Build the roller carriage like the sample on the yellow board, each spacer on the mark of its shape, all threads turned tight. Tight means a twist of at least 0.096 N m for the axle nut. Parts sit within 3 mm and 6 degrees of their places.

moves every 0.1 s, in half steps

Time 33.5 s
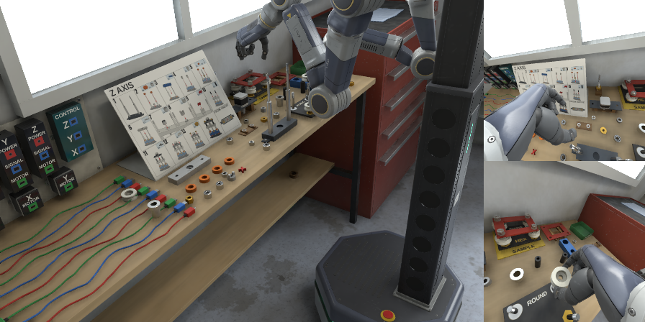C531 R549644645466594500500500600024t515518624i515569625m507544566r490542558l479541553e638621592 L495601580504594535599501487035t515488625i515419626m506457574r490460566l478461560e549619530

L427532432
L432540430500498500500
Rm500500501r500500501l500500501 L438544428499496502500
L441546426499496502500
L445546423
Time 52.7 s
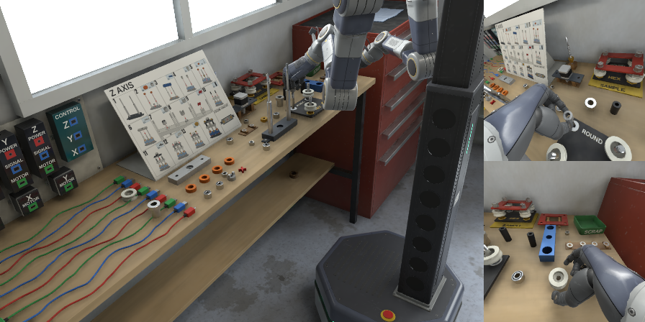C531 R584666670455585471447500585039t515510624i515584626m506544574r490541566l479539560e636621588 L532647624494594533598500518008t515471624i516441625m507455562r490458556l478458551e557619536

R494512495 L499512497
R496504496t500504500i500495500 L499514497
Rt500503500i500495500 L502518496
Rt500503500i500495500 L502526496
R501500498t500504500i500495500 L501532498502502501500
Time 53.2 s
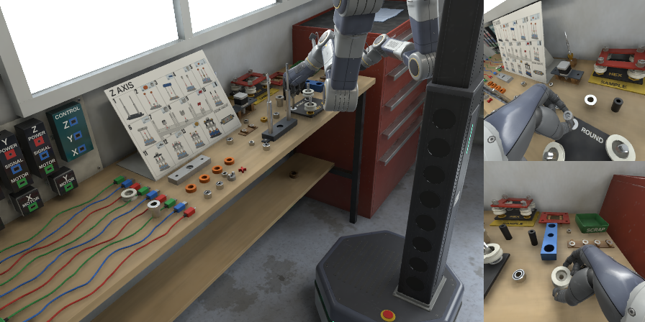C531 R583668670455585472447500585030t515515624i515577626m506544574r490541566l479539560e637621588 L532652624494594533598500518008t515471624i516441625m507455562r490458556l478458551e557619534

Rt500504500i500495500 L499536497
Rt500504500i500494500 L499538497
Rt500504500i500494500 L501536498
Rt499504500i499494500 L501532498
Rt499500500i499497500 L501522498
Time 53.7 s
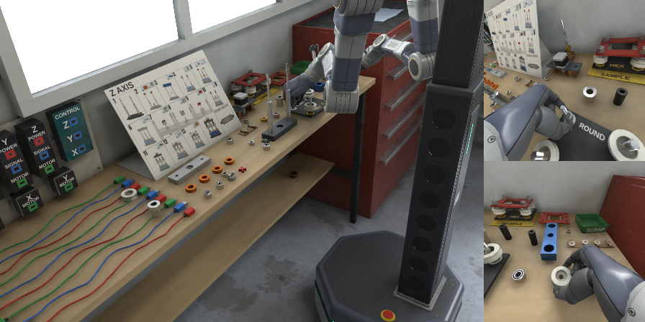C531 R583668670455585472447500585023t516519624i515572626m506544574r490541566l479539560e637621588 L532662624494594534599500517008t515471624i516441625m507455562r490458556l478458551e557620533

Rt500503500i500495499m500500499 L501510498
Rt500508499i501491498m500500497r500500497l500501498
Rt501512498i502488497l501500497
Rm500500497l501500497
Rt500513498i501488497m500500497r500500497l501500497
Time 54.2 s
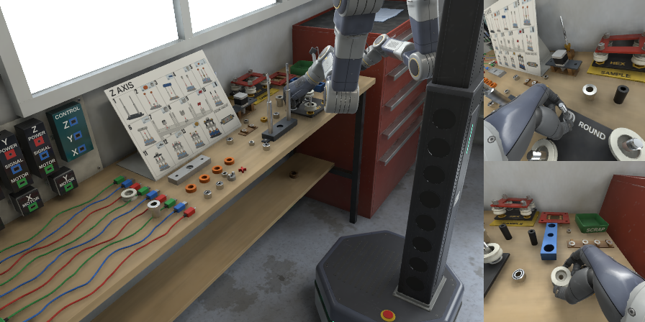C531 R583668670455585472447500585021t516520624i516569625m506544571r490540563l479539557e637621588 L532664624494594534599500517008t515471624i516441625m507455562r490458556l478458551e557620532

R499496497t500512498m500500497 Lt501491498i501508498
R493482487m500500497r500500497l500500498 L499500497t500497499i500503499
R487466473t500509499i501492499m500500497r499500497l500500498 L499498497t500501500i500499500
R480452456t500506499i501495499m501500497 L501478498t500502500i500498500
R472442444502502501500r500501498l500501499 L501456498t500503500i500497500
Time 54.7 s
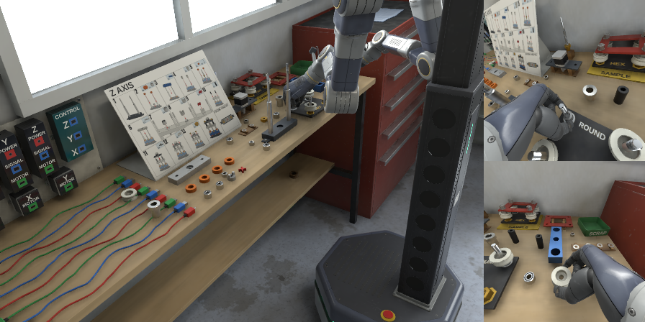C531 R580662665455585472447500585021t515520624i515570626m506544566r490540559l479539554e645619585 L532662624494594534599500517011t515472624i516439626m507455562r490458556l478458551e557620532

R466438434i500493499 L499442497496500500500t500504500i500496500
R463438427499502502500t500507499i500492498r500502499e556474481 L494434499489500499500t500511500i499486500m500501505r500500503l500501504
R462442425t500508499i501490498l500501499 L472426506484502496500t500512500i499484500m500501504r500501504l500501503
R463450423t501510499i502489498m500501499r499501499 L450422506481504497500t500509500m500501508r500502507l501502506
R464464428500502500500t501511498i502489498m500501498r499501498l500501499 L439422492486508497500m499501507l500501503
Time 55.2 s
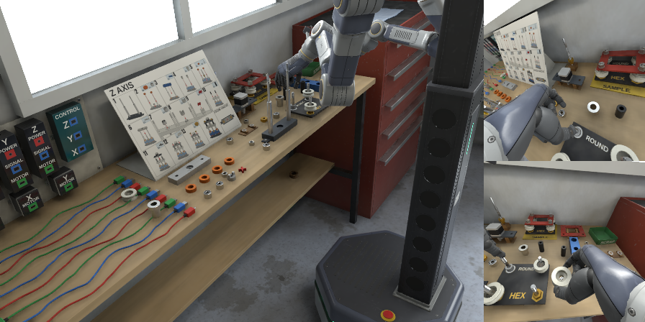C531 R570646645454585473448500586022t515520624i515569625m507544565r490542558l478541553e659612579 L526643625496597523599500515030t515485624i515423626m507456567r490459561l478460555e555617541

R468480435t501513498i502488498l500501499 L435430474490508497500m499500506r500501505l500500503
R474494444500502500500 L430452456496508500500m500500504r500500502l500500502
R482504460t500510498i501489497l500500499 L426476442497508501500m500500502r500500502
R490504479499500502500t500509499i501490498m500500499 L426490434502506501500
Rt500505499i500494498m499500500 L431496427506506501500l501500501
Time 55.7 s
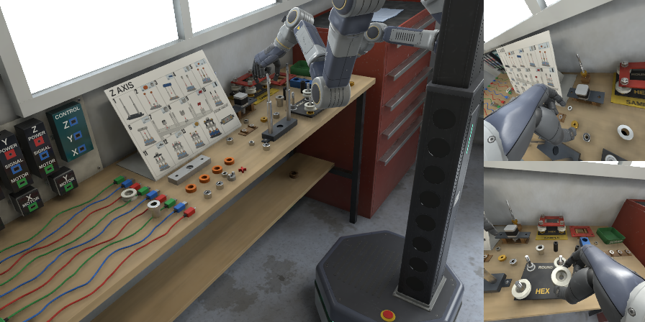C531 R564644633454585474450500587022t515520624i515569626m507545563r489543556l478542551e663609576 L506632612499598520600499508032t515486624i515421626m506456574r490460566l478461558e551618536

R501500498i501495499m500500502r500500501l501499501 L438498419506506501500
Rr500499502l501499502 L443498413508506502500
Rm500499503 L445504414508506502500
L443512418506506501500
L443526422506504501500
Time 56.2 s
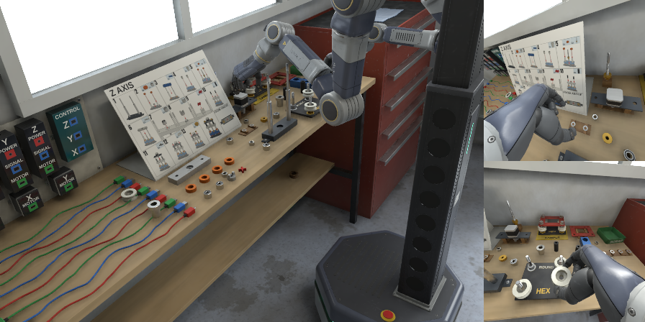C531 R564644633454585473450500587022t515520624i515570625m507544566r490542558l478541553e663609576 L489633590500597526600500502032t515486624i515421626m506456574r490460566l479460559e556622521

L447542428506502501500
L456558435506500501500
L464568442506498501500
L474568449506496501500
L480562456506496501500
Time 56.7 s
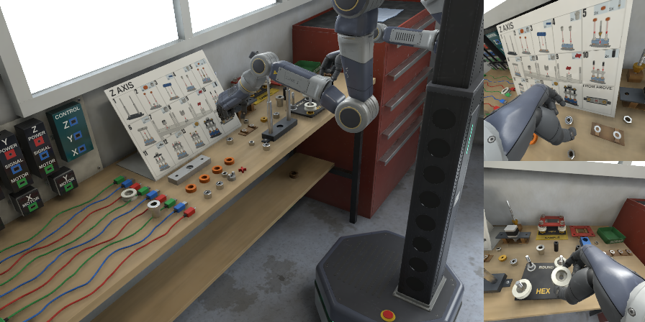C531 R564644633454585473450500587022t515520624i515570625m506544566r490542558l478541553e663609576 L477649573500595532600499502032t515486624i515421626m506456574r490460566l479460559e565622512

L485550468504496502500
L489536477502496501500
L495520488
L500506496502500501500
Rt501506499i500494499r500500501l501500501
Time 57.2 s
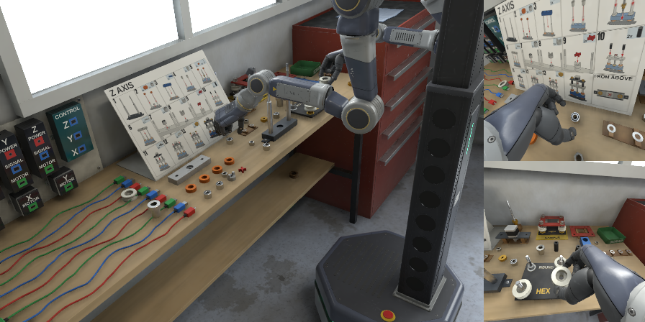C531 R564644633454585473450500587022t515520624i515570625m506544566r490542558l478541553e663609576 L474658568499594534600500504032t515486624i515421626m506456574r490460566l479460559e568622510

hold
hold
hold
L502498501
R502500501 L504498502
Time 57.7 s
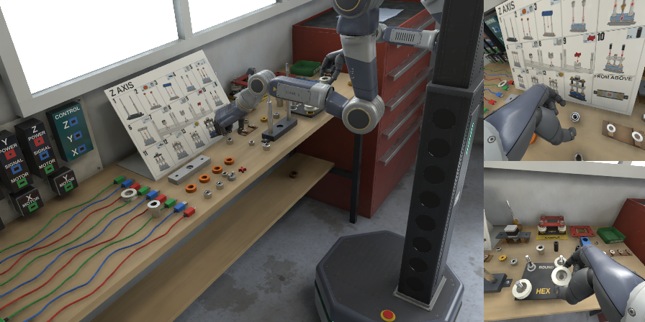C531 R564644633454585473450500587022t515520624i515570625m506544566r490542559l479541554e663609576 L474658568499594534600500504032t515486624i515421626m506456574r490460566l479460559e568622510

hold
R503500499
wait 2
R504506497500500504500 L496516504t500495500i500505500
R504514497501500507500 L493532510
R503514499 L495534511t500495500i500506500
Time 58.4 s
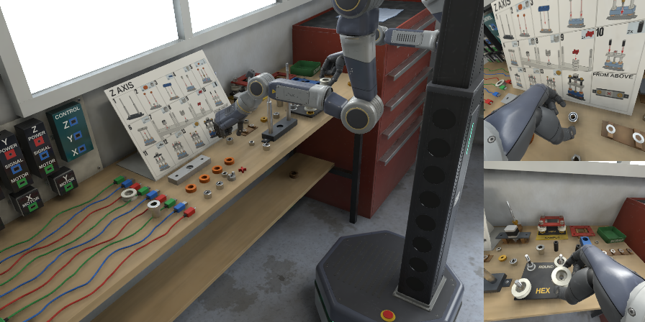C531 R564646633452583474450498587022t515520624i515570625m506544566r490542559l479541554e664608576 L474662569499594534600500504028t515483624i515424626m506457574r490460566l479460559e567622510

R503512499 L499532511t500496500i500506500
R503510499 L501524507t500496500i500506500
R501510498 L500512504t500496500i500506500
R501514498 L502504501t500496500i500507500
R501518498 Lt500496500i500507500
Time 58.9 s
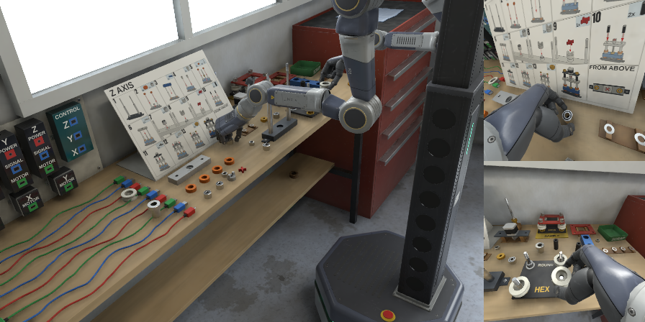C531 R564650633451583474450498587022t515520624i515570625m506544566r490542559l479541554e665608576 L473667571499594534600500504018t515477624i515433626m506457574r490460566l479460559e566622511

R503526499 Lt500496500i501507500
R503532499 L500498500t500496500i501507500
R503536499 Lt500495500i501507500
R501536498 Lt500497499i500504498
R501524498 Lt501493498i501507497m500500498r500500499l500500499
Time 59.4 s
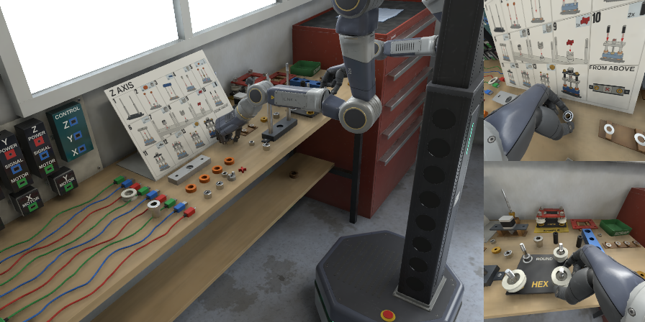C531 R564659633451583474450498587021t516520624i515570626m506544566r490542559l479541554e665608577 L473667571499594534600500504012t515474625i516440626m506456574r490460566l479460559e566622511

R501510498t499505499 Lt501488497i502511496m500500497r500500497l500500497
Lt501487497
Li502512496m500500497r500500497
Lm500500497r500500497l501499498
R503500499 Lm500500497l501499498
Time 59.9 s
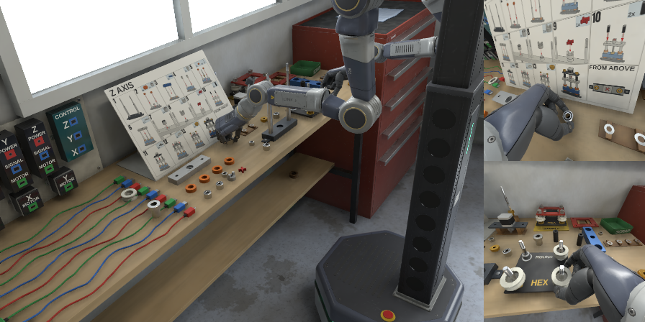C531 R564660633451583474450498587022t515520624i515570626m506544566r490542559l479541554e665608577 L473667571499594534600500504010t515474624i516440626m506456570r490460562l479460556e566622511

Lm500500497r500500497l501499498
Rt500504500i501495499 L503494499m500500497r500499497l500500498
Rt500501500i500498500 L504474496
Rt500499500i500501500 L511452492m500500497r500499497l500500498
Rt500498500i500502500 L522432488
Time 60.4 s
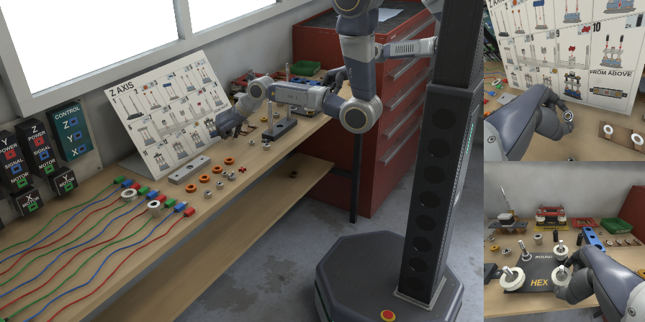C531 R564660633451583474450498587023t515519624i515571626m506544566r490542559l479541554e665608577 L474662570499594535600500504010t515474624i516440625m506456566r490459558l478459553e567622510

R501498498t500497500i500503500 L537422489
R501478498t500496500i500504500 L564438485m500499498r500499499l500499499
R502456501t500493500i500510500m500500504r500500502l500500502 L588462482
R505448512500492496500t500496500i500508500m500500505l500500503 L600474483503500499500
R509452527502480492500m500500506 L603480487r500498499
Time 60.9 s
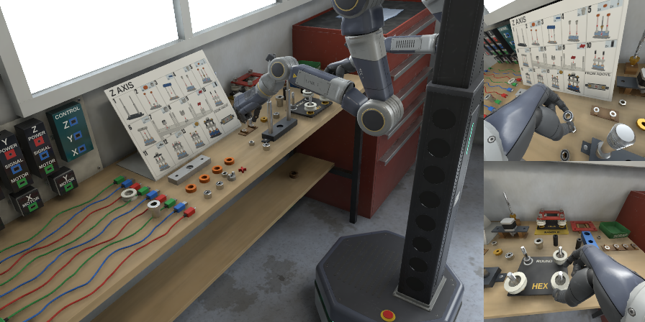C531 R565653634453584473448499585034t514513624i515580626m506544570r490542561l478540555e664608577 L493647567498594535600500504011t515474624i516440625m506455563r490458556l478458551e578619499

R511466541507470490500i500501500r500500502 L603484496
R511484553511464488500m500500503r500500502l500500502 L604486508
R509508558512460486500r500500502 L599490521
R507528557511460488500r500500502 L595494534
R506534550512466490500l500499501 L587496549
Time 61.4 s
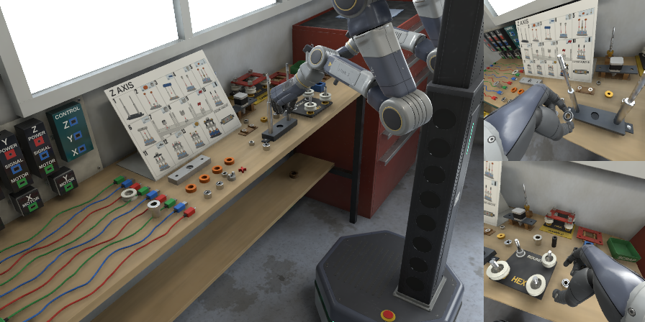C531 R568652648473591468422499563035t514512624i515581626m506544574r490542564l478540558e649618589 L521644570498593535600500504011t515474624i516440625m506455563r490457556l478458551e586612485

R505532543511472492500 L583496562
R506526532508478493500r500499501 L573494573500502500500
R505518521507484495500l501499501 L565494580501504498500
R504508511r500499501 L557496587499504497500
R501502503503496499500r500499501 L547496589
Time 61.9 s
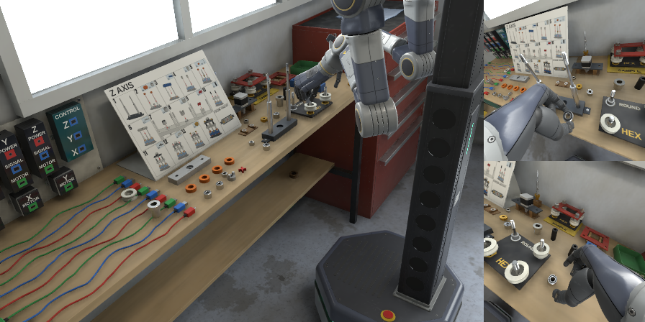C531 R569658656483594470412500547035t514513624i515581626m506544574r490541565l479539560e631622592 L540642591499594535600500502011t515474624i516440625m506455563r490457556l478458551e569620499

L534498584498504499500
R501498498500500500500 L522504576
L514506561t502488497i501511497
L510504543500502500500
L505502521
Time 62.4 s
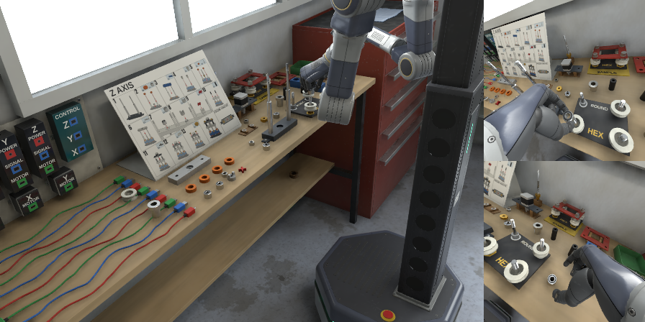C531 R569658656484594470411500547035t514513624i515581626m506544574r490540566l479539560e631622592 L546644611499594534600500501011t516473624i516440626m506455563r490457556l478458551e552621522

hold
L501500498
hold
hold
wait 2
R499498497 L500500496
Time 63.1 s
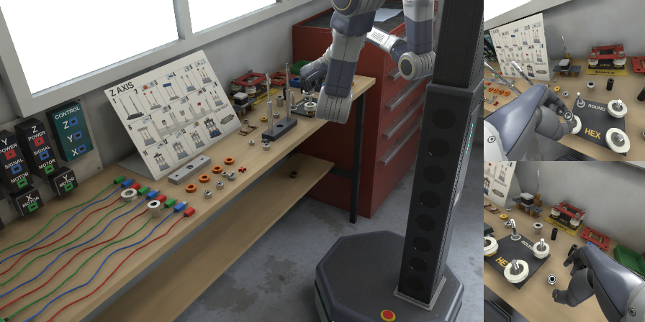C531 R569658656484594470412500547035t514513624i515581626m506544574r490540566l479539560e631622592 L547644612500594534600500500011t516473624i516440626m506455563r490457556l478458551e551621523

hold
hold
R501498498
hold
R500508496t500505500i500495500 L498500499
R497522487 L498504499
